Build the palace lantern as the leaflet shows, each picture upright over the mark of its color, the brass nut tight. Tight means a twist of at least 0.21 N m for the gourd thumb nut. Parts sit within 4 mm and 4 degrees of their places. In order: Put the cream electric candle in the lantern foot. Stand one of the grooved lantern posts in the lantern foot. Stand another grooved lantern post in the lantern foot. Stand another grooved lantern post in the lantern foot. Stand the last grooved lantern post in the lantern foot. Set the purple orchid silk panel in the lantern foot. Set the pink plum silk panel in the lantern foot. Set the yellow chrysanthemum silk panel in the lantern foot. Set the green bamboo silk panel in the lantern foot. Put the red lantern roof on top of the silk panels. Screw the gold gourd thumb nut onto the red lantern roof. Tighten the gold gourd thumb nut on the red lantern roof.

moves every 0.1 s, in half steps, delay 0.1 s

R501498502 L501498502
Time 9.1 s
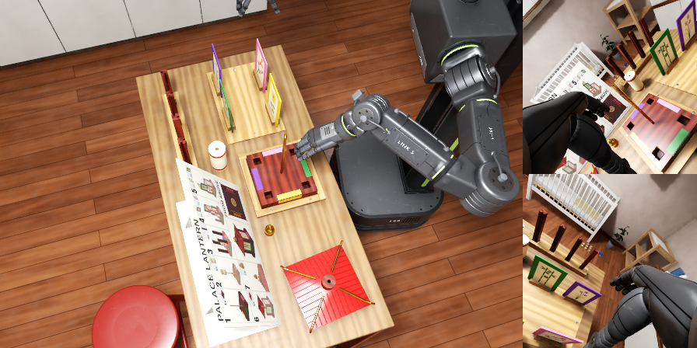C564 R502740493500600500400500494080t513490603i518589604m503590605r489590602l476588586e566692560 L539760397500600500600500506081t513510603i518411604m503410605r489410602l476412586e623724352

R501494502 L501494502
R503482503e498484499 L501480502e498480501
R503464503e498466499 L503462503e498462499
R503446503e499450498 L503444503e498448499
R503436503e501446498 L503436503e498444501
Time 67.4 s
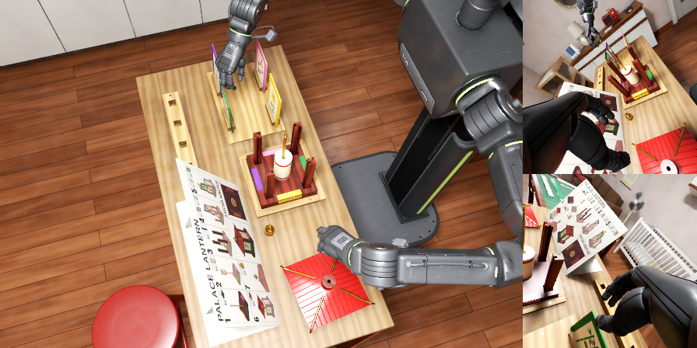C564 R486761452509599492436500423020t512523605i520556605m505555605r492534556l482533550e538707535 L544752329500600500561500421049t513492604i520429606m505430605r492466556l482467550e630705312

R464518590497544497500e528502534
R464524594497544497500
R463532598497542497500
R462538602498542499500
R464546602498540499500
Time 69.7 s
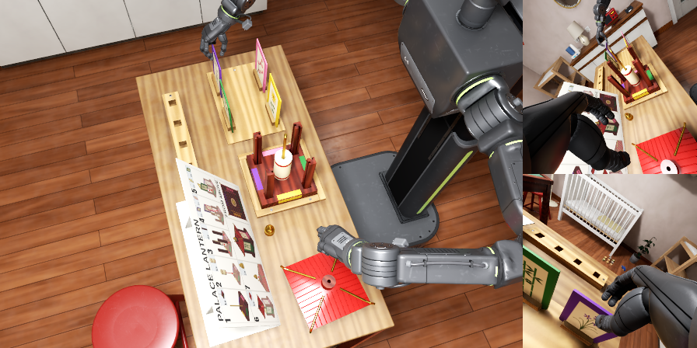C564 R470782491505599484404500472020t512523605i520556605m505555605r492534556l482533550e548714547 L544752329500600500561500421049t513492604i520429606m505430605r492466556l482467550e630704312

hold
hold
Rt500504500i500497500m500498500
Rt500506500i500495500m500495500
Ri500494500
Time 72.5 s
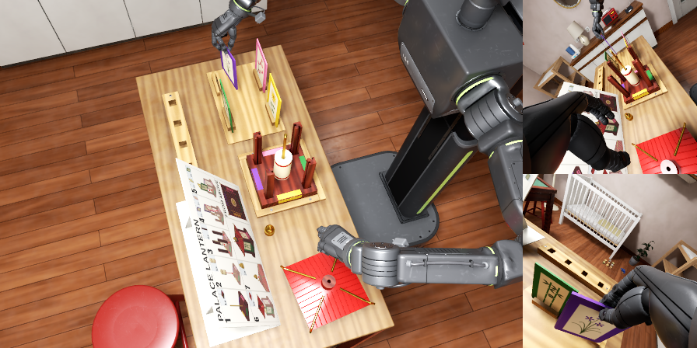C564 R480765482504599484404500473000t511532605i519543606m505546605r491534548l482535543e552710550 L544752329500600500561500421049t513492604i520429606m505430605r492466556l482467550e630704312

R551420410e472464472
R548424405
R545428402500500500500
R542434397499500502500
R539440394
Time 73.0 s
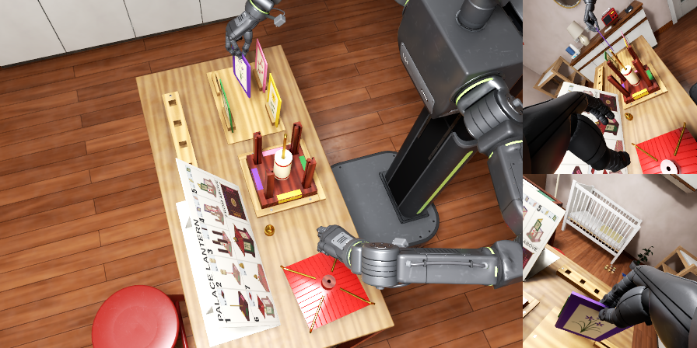C564 R491747461503598483404498473000t511532605i519543606m505546605r491535547l482535543e546702544 L544752329500600500561500420049t513492604i520429606m505430605r492466556l482467550e630705312

R538446388
R535452385e449456412
R534460383498500501500e452458400
R530468380e458458394
R528478379e469452384
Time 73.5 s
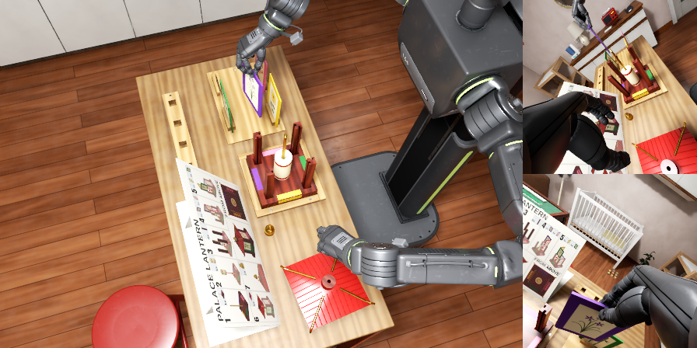C564 R498735436502599483404497473000t511532605i519543606m505546605r491535547l482535543e534693525 L544752329500600500561500421049t513492604i520429606m505430605r492466556l482467550e630704312

R526486379499500504500e476456380
R523498384e482472383
R518508393e484490390
R513520421e489502418
R509524451
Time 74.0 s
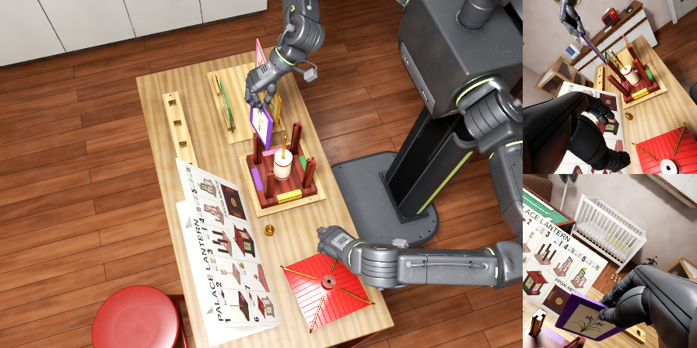C564 R504733409501599483404496473000t511532605i519543606m505546605r491535547l482535543e529685499 L544752329500600500561500421049t513492604i520429606m505430605r492466556l482467550e630704312

R504518478t504511496r500501499
hold
R501502502
hold
hold
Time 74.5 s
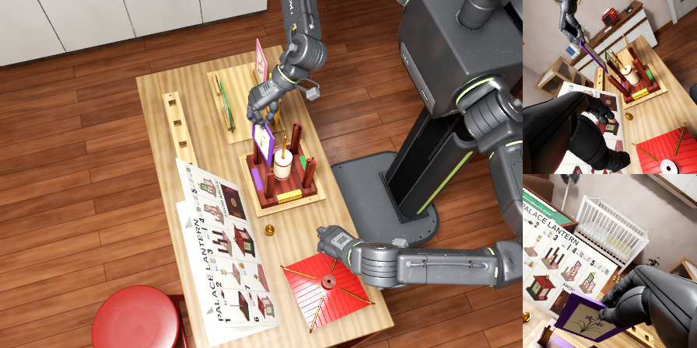C564 R504737402500598482404496473000t512532605i519543606m505546605r492536547l482535543e528686492 L544752329500600500561500420049t513492604i520429606m505430605r492466556l482467550e630704312

hold
hold
hold
R502498507
hold
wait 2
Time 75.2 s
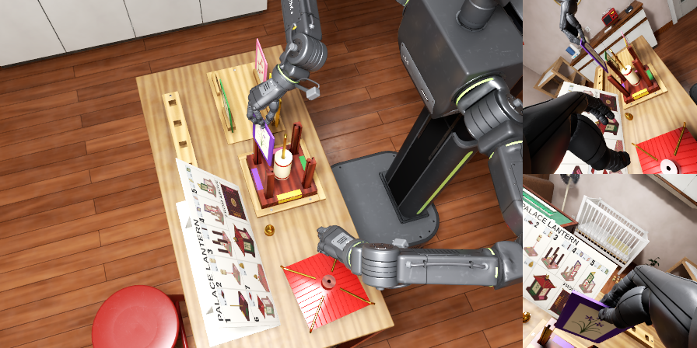C564 R504737402500598482404496473000t512532605i519543606m505546605r492536547l482535543e528686493 L544752329500600500561500421049t513492604i520429606m505430605r492466556l482467550e630704312

R501502502498510499500e503490488
R501504502499518498500e510476480
R501506502499524498500e514466473
R501504502499526498500e514466471
hold
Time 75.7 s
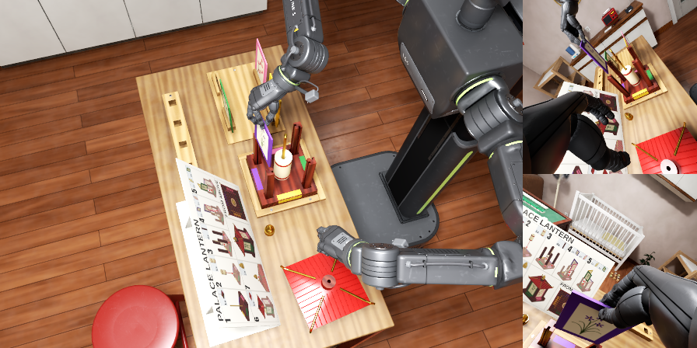C564 R504738402500598482402497482000t512532605i519543606m505546605r492536547l482535543e529683490 L544752329500600500561500420049t513492604i520429606m505430605r492466556l482467550e630704312

hold
R501498504500502500500
hold
hold
hold
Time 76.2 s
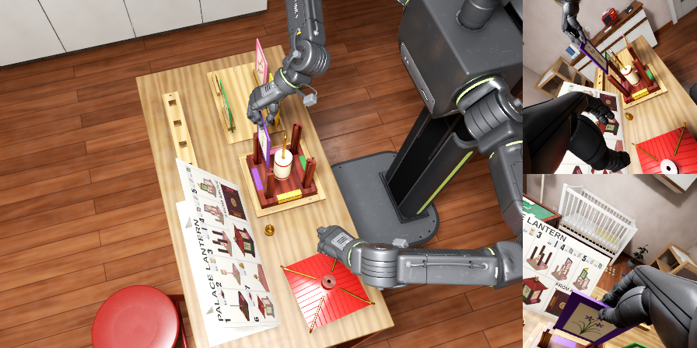C564 R504738402499598481401497490000t512532605i520543606m505546605r492536547l482535543e530680488 L544752329500600500561500420049t513492604i520429606m505430605r492466556l482467550e630704312

R503500503499498502500
hold
hold
R501498502498498499500
hold
hold
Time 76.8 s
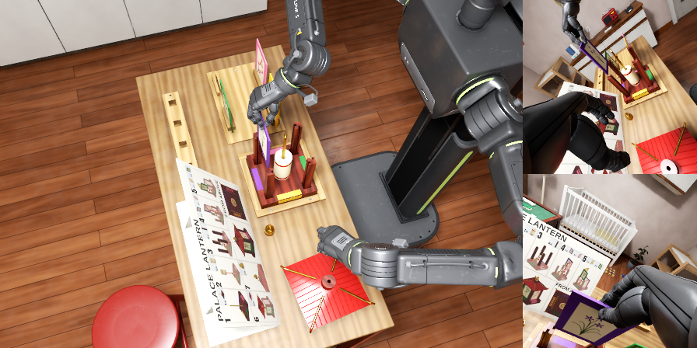C564 R504738402499598481401496489000t512532605i520544606m505546605r492536547l482535543e530680488 L544752329500600500561500421049t513492604i520429606m505430605r492466556l482467550e630704312

R503500503499498502500
R503500503499496502500
hold
hold
hold
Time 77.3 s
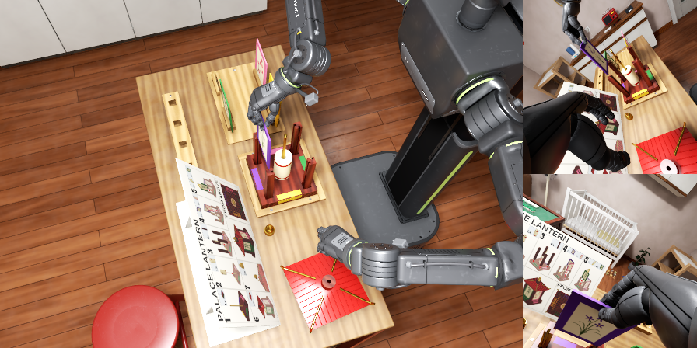C564 R505738402499598480401496487000t512532605i520544606m505546605r492536547l482535543e530680489 L544752329500600500561500421049t513492604i520429606m505430605r492466556l482467550e630704312

R501502502499500502500
R501508504
R501514504
R501516504
hold
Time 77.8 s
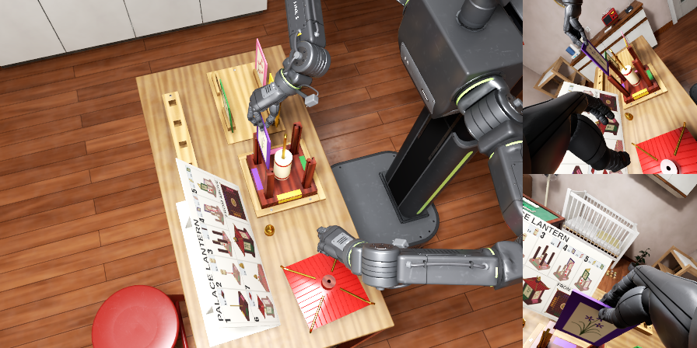C564 R504740402498598480401495486000t512532605i520544606m505546605r492536547l482535543e530681489 L544752329500600500561500421049t513492604i520429606m505430605r492466556l482467550e630704312

hold
hold
hold
R503510503
R503524503499498502500e498508491
R503538503
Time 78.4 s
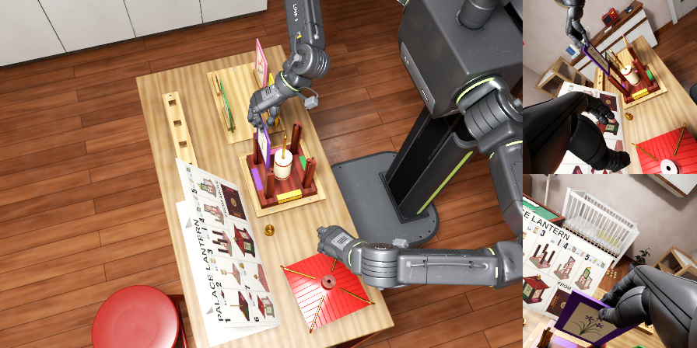C564 R505742402498598480401495486000t512532605i520544606m505546605r492536547l482535543e529682489 L544752329500600500561500421049t513492604i520429606m505430605r492466556l482467550e630704312

R501548502
R501564502500500500500
R501580502
R501594502e485550477
R501602502e486556474
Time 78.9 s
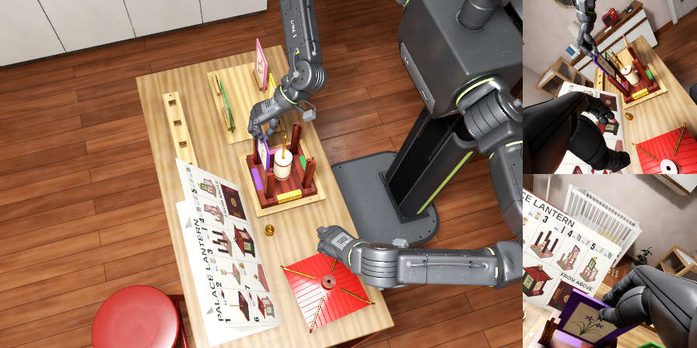C564 R504756402497598480401495486000t512532605i520544606m505546605r492536547l482535543e527688487 L544752329500600500561500421049t513492604i520429606m505430605r492466556l482467550e630704312

R503596503e489552480
R503582503
R503560503
R503542503
R503524505
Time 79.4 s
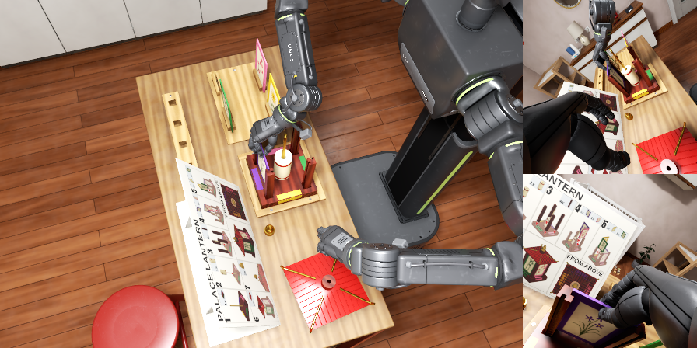C564 R505775402498598480401495486000t512532605i520544606m505546605r492536547l482535543e525699482 L544752329500600500561500421049t513492604i520429606m505430605r492466556l482467550e630704312

hold
R501500502
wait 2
Rt501505498i500498499m500498499
R501498502t501500500i500501500m500499500
Rt500499500m500501500
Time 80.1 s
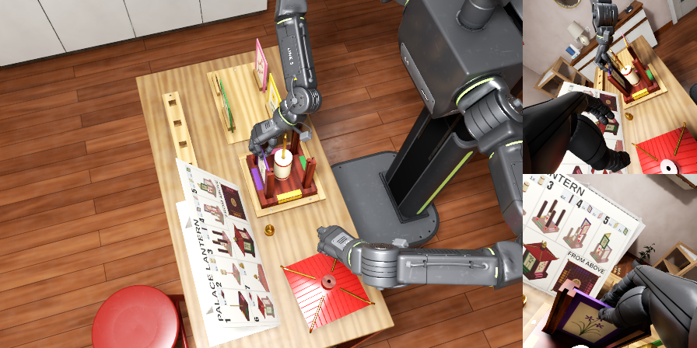C564 R505777402497598480401495486000t512532605i520544606m505546605r492536547l482535543e524702482 L544752329500600500561500421049t513492604i520429606m505430605r492466556l482467550e630704312

R501496502t500499500i500503501m500502500
R501494502t500499500i500506502m500503500
R501490502t501498500i500505501m500504500
R501476502t501495500i499508500m500506500r500499503l500500502
R502462509t501500500i501506500m500501500l500499503
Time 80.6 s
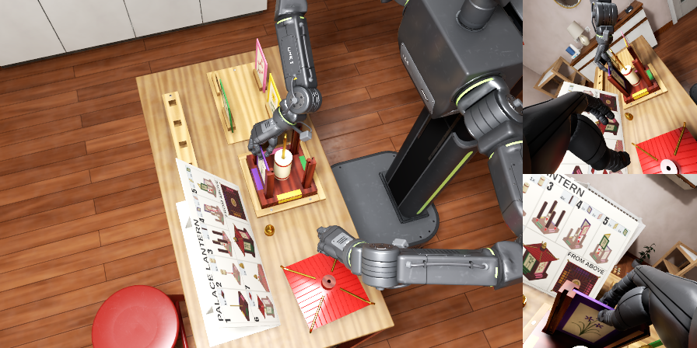C564 R505777402497598480401495486006t512529605i519547607m505549605r492536547l482535543e524701482 L544752329500600500561500421049t513492604i520429606m505430605r492466556l482467550e630704312

R502454540502498501500t500496499i500504498m500504500r500499506l500498505e504462538
R502456577504498499500t500496499i501504498m500504500r500499504e506456572
R504464609506496500500t500496500i501507499r500500503l500500503e510460596
R506472624507496498500i501506500r500500502l500500501e516468612
R508482631509494498500l500500501e523476616
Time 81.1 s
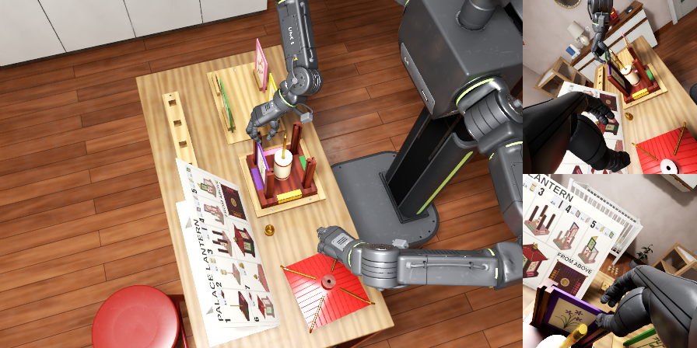C564 R505768413497598482401495485017t513524604i519552605m505555605r492534553l482533548e525694494 L544752329500600500561500421049t513492604i520429606m505430605r492466556l482467550e630704312

R510490633511494499500e531484618
R512498632513492499500r500500501l501500501e537504626
R510504631513492497500e544526630
R508510633513492497500e555548635
R507516635511494497500r500499501e568558632
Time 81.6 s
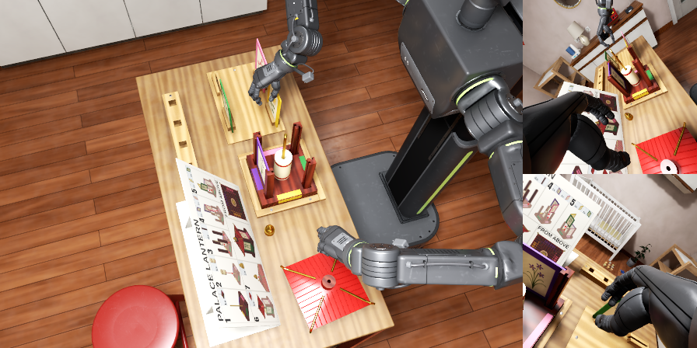C564 R507766442499599489402496479020t513523605i520555606m505556605r492534555l482533549e533692522 L544752329500600500561500421049t513492604i520429606m505430605r492466556l482467550e630704312

R506522634511494499500e580562625
R504524632511494499500e591562616
R500526631510494501500e599554601
R496528629508496500500e603552586
R494528625506498500500
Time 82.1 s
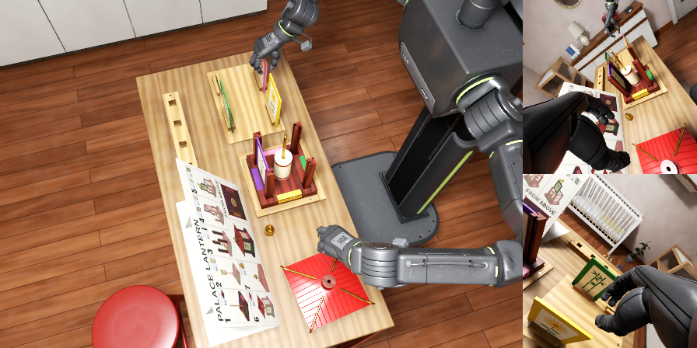C564 R507770472500600497404499474020t513523605i520555606m505556605r492533556l482533550e551706550 L544752329500600500561500421049t513492604i520429606m505430605r492466556l482467550e630704312

R492526614
R493526587
R495526559502500501500
R496520530
hold
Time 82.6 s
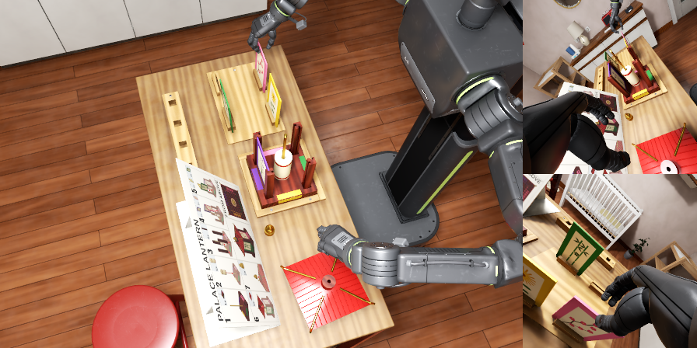C564 R505777494500600499404500472020t513523605i520555606m505556605r492533556l482533550e570714561 L544752329500600500561500421049t513492604i520429606m505430605r492466556l482467550e630704312

hold
hold
hold
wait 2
R502498499
hold
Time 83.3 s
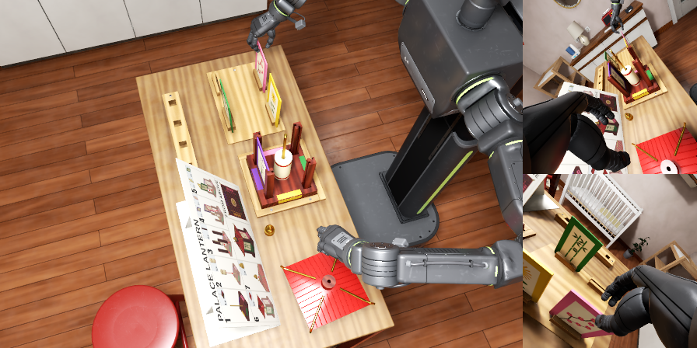C564 R505778496500600500404500473020t513523605i520555606m505556605r492533556l482533550e571714561 L544752329500600500561500421049t513492604i520429606m505430605r492466556l482467550e630704312

R502498499
hold
hold
R502516501
R502530501
R502536501
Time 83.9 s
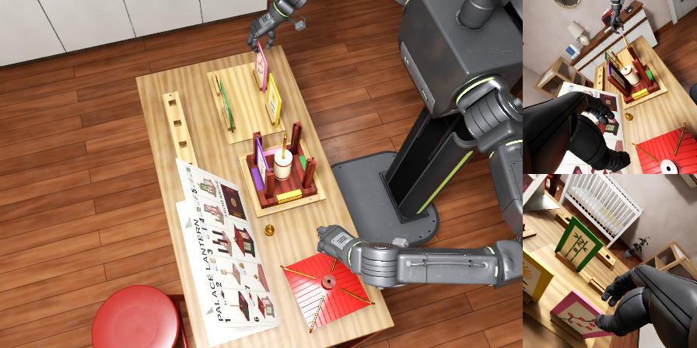C564 R505780495500600500404500472020t513523605i520555606m505556605r492533556l482533550e570714561 L544752329500600500561500421049t513492604i520429606m505430605r492466556l482467550e630704312

R502532501
R504520501
hold
hold
Rt500503500i500496500m500498500
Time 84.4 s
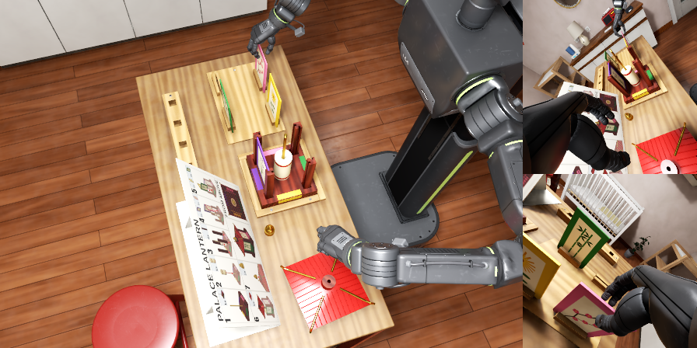C564 R505785495500600500404500473020t513523605i520555606m505556605r492533556l482533550e568714560 L544752329500600500561500421049t513492604i520429606m505430605r492466556l482467550e630704312

Rt500506500i500494500m500495500
Ri500494500
Rt500505500i500494500m500495500
Rt500505500i500494500m500495500
Rt500505500i500493500m500495500
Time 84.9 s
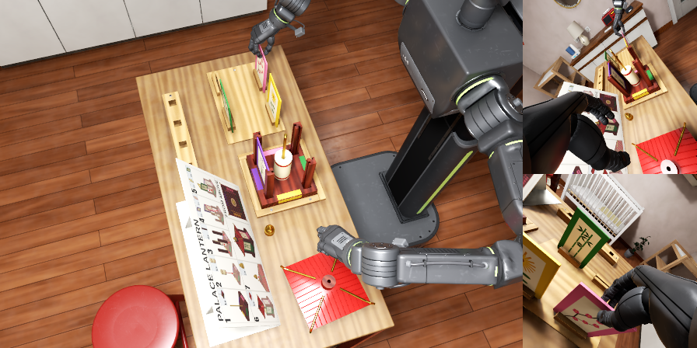C564 R505785495500600500404500473007t513530605i520548606m505550605r492533556l482533550e568714560 L544752329500600500561500421049t513492604i520429606m505430605r492466556l482467550e630704312

Rt500505500m500495500
Rt500501499i499498499m500495500
Rt500504499i499496499m500499500
Rt501510497i499494498m500499498r500500499
Rt501513496i499493498m500498498r500500497l500500498
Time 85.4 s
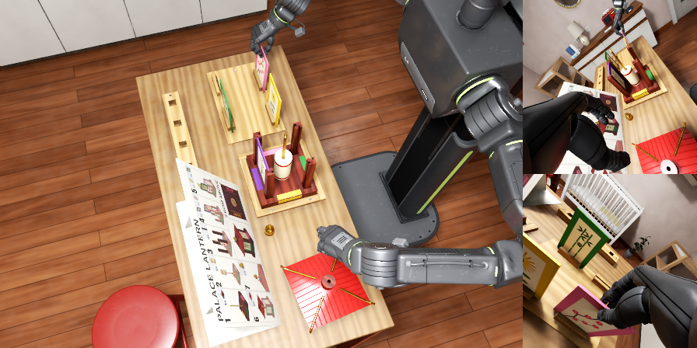C564 R505785495500600500404500473001t513531605i520544606m505545606r492533556l482533550e568714560 L544752329500600500561500421049t513492604i520429606m505430605r492466556l482467550e630704312

hold
Ri497493497
Rr500500498l501500498
Rr500500498
hold
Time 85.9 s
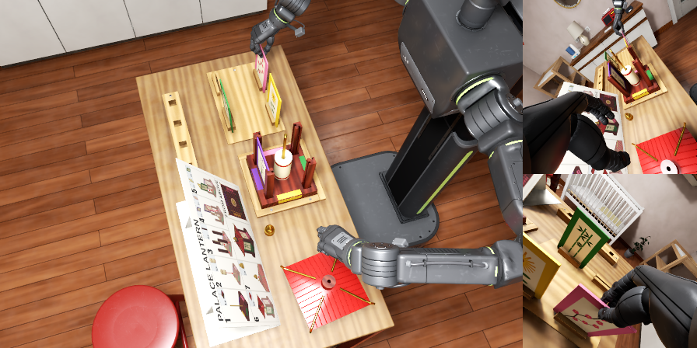C564 R505785495500600500404500473000t513532605i520545606m505545605r492533552l483533547e568714560 L544752329500600500561500421049t513492604i520429606m505430605r492466556l482467550e630704312

R502496501r500500498l500500498
R500484500
R500466500500498500500
R502438501500492500500r500501498l500501498
R506414500500484500500
R518394494499472502500
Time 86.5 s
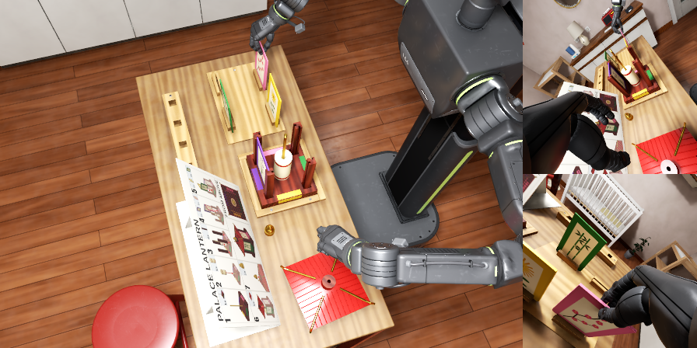C564 R505780495500600500404500471000t513532605i520545606m505545605r492533549l482533544e570714561 L544752329500600500561500421049t513492604i520429606m505430605r492466556l482467550e630704312

R529386483499462502500m499496498r500501499l500501499
R541390463499452502500
R547398442500444500500
R545410423498436499500
R539420409498432499500t502510497m500495498r499501499
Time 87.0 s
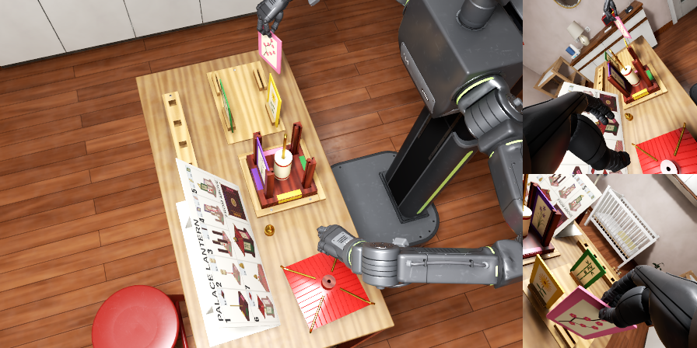C564 R511756490499600500417499444000t512533605i520544606m505546605r492535548l482535543e576713563 L544752329500600500561500421049t513492604i520429606m505430605r492466556l482467550e629704312

R530430396498430499500
R522438388498430501500
R515446382496428501500e403440437
R510454378496428499500
R506464377496430499500
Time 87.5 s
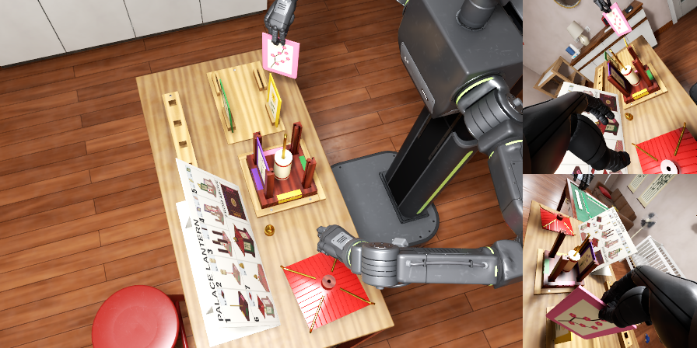C564 R518740467498600499458498409000t512533605i520544606m505546605r491536547l482535543e560704555 L544752329500600500561500421049t513492604i520429606m505430605r492466556l482467550e629704312

R501472374496434499500
R497480371496438501500
R493486370496444501500
R492496376496452501500e424490374
R489504385496460499500
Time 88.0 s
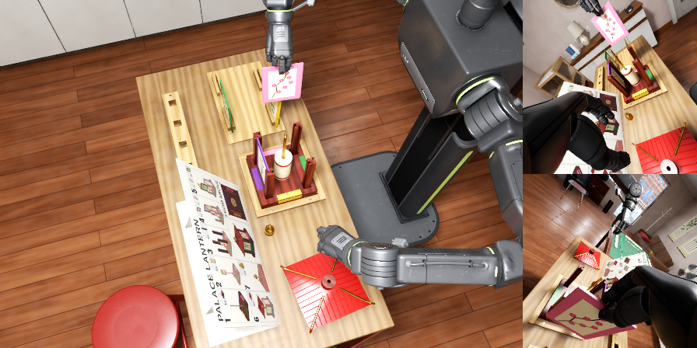C564 R517734438500600497507497400000t512533605i520544606m505546605r491536547l482535543e538696532 L544752329500600500561500421049t513492604i520429606m505430605r492466556l482467550e630704312

R492514415498472499500
R494520445498484501500
R498516475
R500508492
Rt503510496i499494498m500495497r500501500
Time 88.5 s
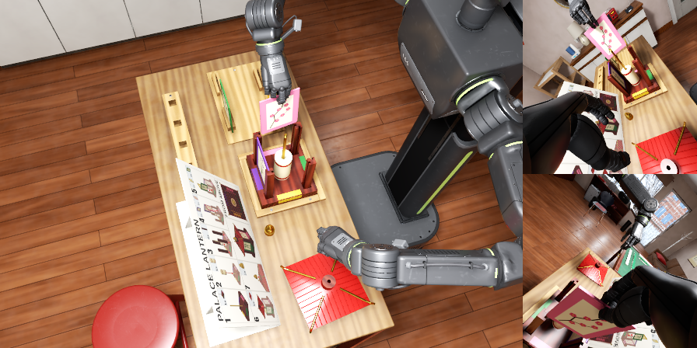C564 R515736420501600496528496404000t512533605i520544606m505546605r491536547l482535543e529696514 L544752329500600500561500421049t513492604i520429606m505430605r492466556l482467550e630704312

R501500502500500500500
R501500502
hold
hold
hold
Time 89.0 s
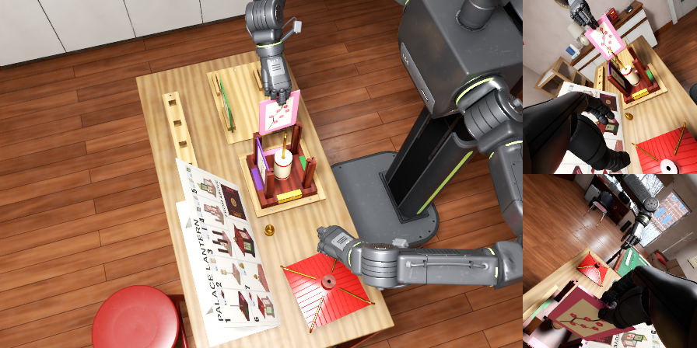C564 R515737420501600496528496404000t513532604i521544606m506545605r491536547l482535543e529697514 L544752329500600500561500421049t513492604i520429606m505430605r492466556l482467550e630704312

hold
R502498507
hold
hold
R501500502
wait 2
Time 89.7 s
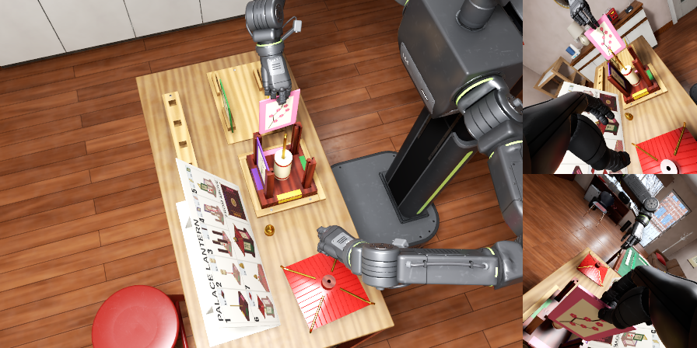C564 R515737420501600496528496404000t513532604i521544606m506545605r491536547l482535543e529697514 L544752329500600500561500421049t513492604i520429606m505430605r492466556l482467550e630704312

R503504503500508500500
R503510505502514499500
R503508505502514499500
hold
hold
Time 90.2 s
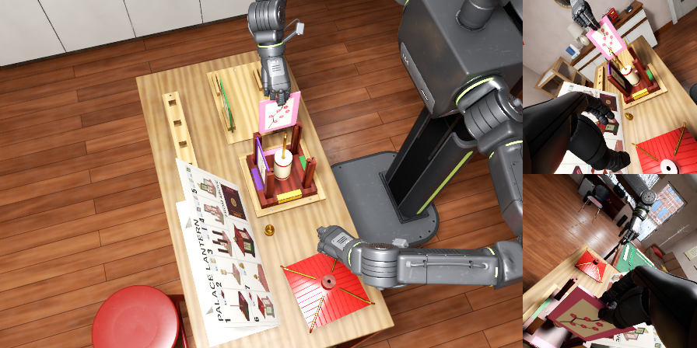C564 R515738420502600497521497402000t513532604i521544606m506545605r491536547l482535543e529696515 L544752329500600500561500420049t513492604i520429606m505430605r492466556l482467550e630704312

hold
R503504503
R503510503499500502500
R503516505
R503516505
R503512503
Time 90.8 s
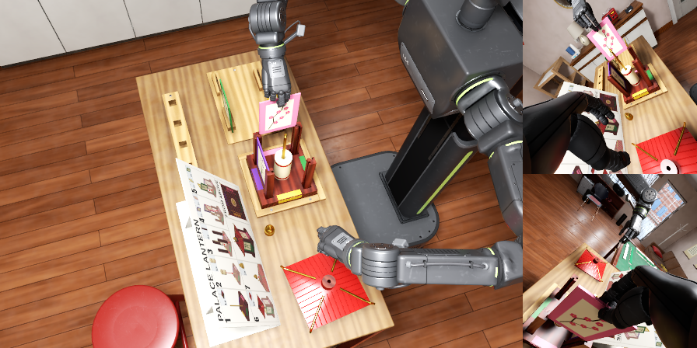C564 R515740420501600497520497402000t513532604i521544606m506545605r491536547l482535543e529697515 L544752329500600500561500421049t513492604i520429606m505430605r492466556l482467550e630704312

hold
R501500502
hold
hold
R501510502e498500493
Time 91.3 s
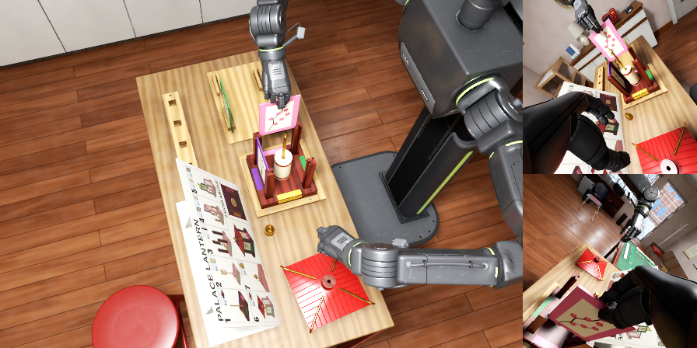C564 R515742421501600497520497402000t513532604i521544606m506545605r491536547l482535543e529698516 L544752329500600500561500421049t513492604i520429606m505430605r492466556l482467550e630704312

R499522502501500498500e497506495
R499536502e497512497
R501548502
R501564504
R501580502
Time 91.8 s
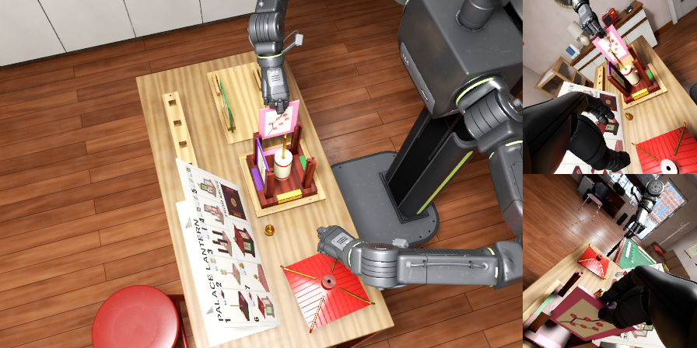C564 R515749420502600497520497402000t513532604i521544606m506545605r491536547l482535543e528699515 L544752329500600500561500421049t513492604i520429606m505430605r492466556l482467550e630704312

R501594504
R503600503e492546490
R503594503e494542490
R503582503499500502500e495534488
R503562503
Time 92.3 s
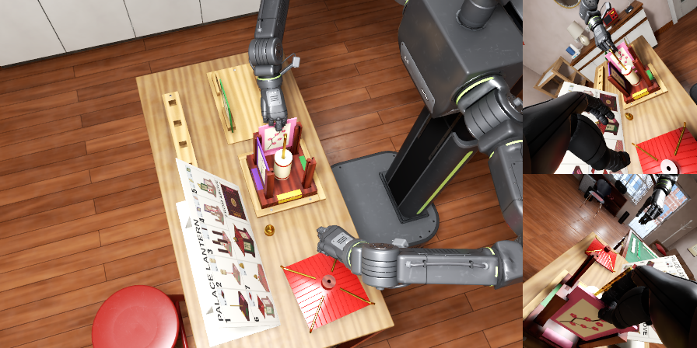C564 R515770421502600497520497402000t513532604i521544606m506545605r491536547l482535543e527709514 L544752329500600500561500421049t513492604i520429606m505430605r492466556l482467550e630704312

R501540502
R501522502
R501508502
hold
hold
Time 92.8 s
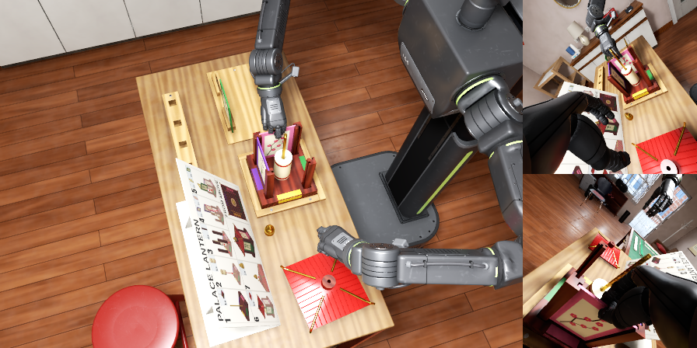C564 R515777421501600497520497402000t513532604i521544606m506545605r491536547l482535543e527713513 L544752329500600500561500421049t513492604i520429606m505430605r492466556l482467550e630704312

hold
Rt501505499i499497499m500498499
R501498502t500501500i500499500m500499500
Rt500499500i500501500m500501500
R501498502t500499500i500502500m500502500
Rt500498500i500503500m500503500
Rt500498500i500505500m500503500
Rt500495499i501511500m500505500r500498502l500499503
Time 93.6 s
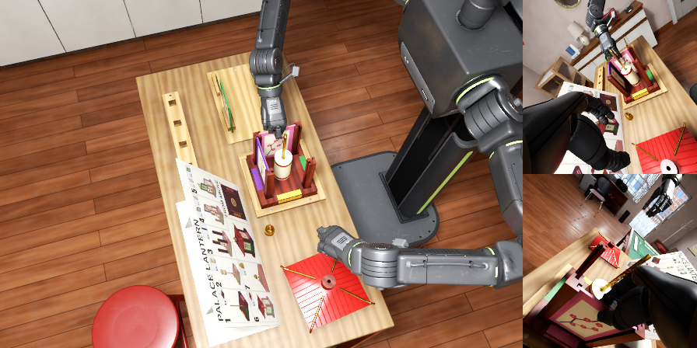C564 R515777421501600497520497402004t512529605i520544606m506548605r491536547l482535543e527713513 L544752329500600500561500421049t513492604i520429606m505430605r492466556l482467550e630704312

Ri500510499r500499502
Rt500498499i500507499r500498505l500498505
Ri500502499r500500504l500499503
Rr500500502l500500503
R501496502t500500501i500499500r500500502l501500501
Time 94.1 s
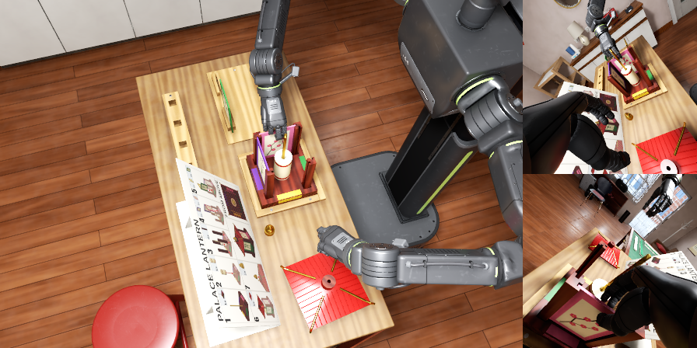C564 R515777421501600497520497402014t512526604i520553605m506552605r491534552l481533548e527713513 L544752329500600500561500421049t513492604i520429606m505430605r492466556l482467550e630704312

Rl501500501
R501494502r500500502l501500501
R501484502r500500502l500500501
R501466504l500500501
R501452519501514498500t500497500i500503500m499503501
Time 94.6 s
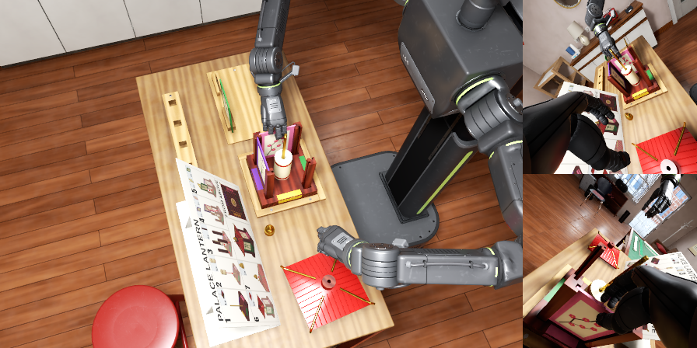C564 R515775421501600497520497402014t512526605i520553606m506552605r492534555l482533549e527713513 L544752329500600500561500421049t513492604i520429606m505430605r492466556l482467550e630704312

R498446545501536496500
R496450569502556494500m500503500e531446568
R495458579500570492500e540446575
R497472580500576492500
R498484576499578489500
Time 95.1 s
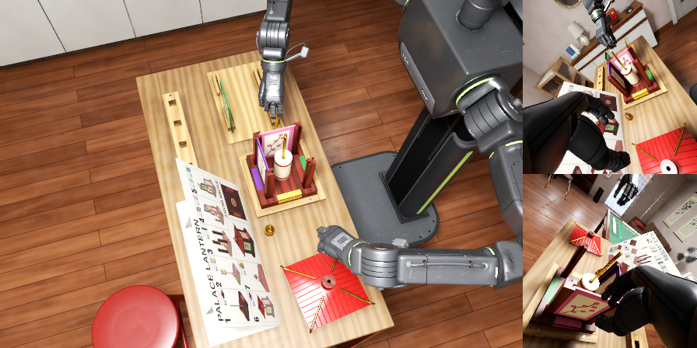C564 R514765432504600497485498401020t512523605i520556606m505556605r492534555l482533550e532703525 L544752329500600500561500420049t513492604i520429606m505430605r492466556l482467550e630704312

R499496572499578489500
R502506571496580491500
R502516571496580493500
R504524571496580493500
R504536571496578493500
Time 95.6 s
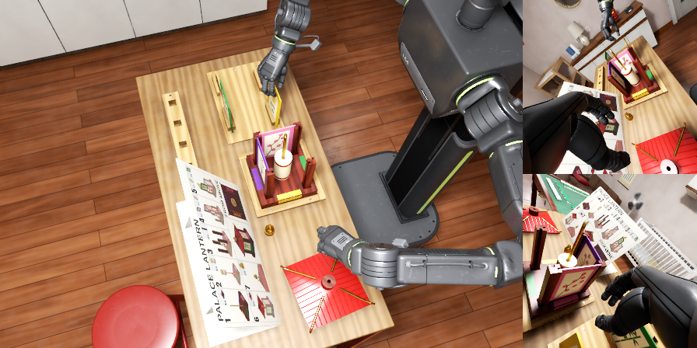C564 R514766448507599490430498428020t512523605i520556606m506556605r492534555l482533550e542703540 L544752329500600500561500420049t513492604i520429606m505430605r492466556l482467550e630704312

R506546570495574495500
R504552561495564495500e521528522
R504554547497546497500e511526513
R504544530499526498500
R504526516500512500500
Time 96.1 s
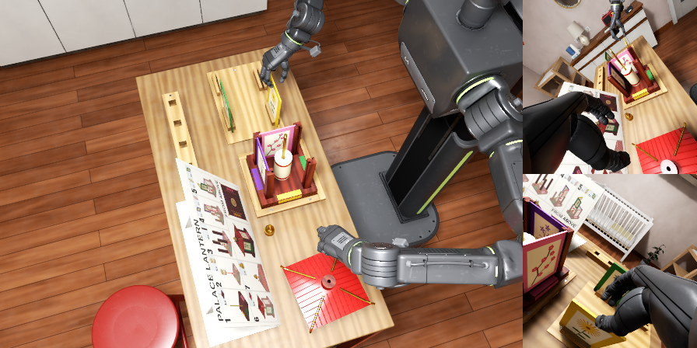C564 R515776461505598483405500469020t512523605i520556606m506556605r492534555l482533550e549710547 L544752329500600500561500421049t513492604i520429606m505430605r492466556l482467550e630704312

hold
hold
R502498501
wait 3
R501500498
hold
